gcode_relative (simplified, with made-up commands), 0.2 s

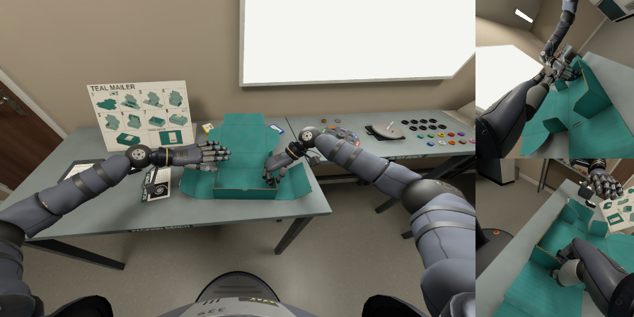R 478 -141 875, -23 0 -97, -3 100 1, 0, tips 16 40 123, 21 52 126, 4 52 125, -12 47 121, -27 49 109. L 503 110 951, 33 -45 -83, -4 87 -49, 29, tips 60 -102 75, 26 -143 98, 4 -149 107, -17 -138 105, -41 -120 88. Base. Head 0 48. Camera 127 0 1411, 67 0 -74, 0 -100 0

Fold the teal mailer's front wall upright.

T1 M100 (thumb) -1.3 -0.3 0.9
T1 M100 (middle) 0.5 -1.0 -0.2
T2 G91 G1 X0.5 Y0.3 Z-6.0
T2 M100 (thumb) -2.3 -1.3 -0.7
T2 M100 (middle) 0.3 -2.6 -2.9
T2 M100 (ring) -1.1 -6.0 -6.4
T2 M100 (little) 1.6 -1.7 -1.7
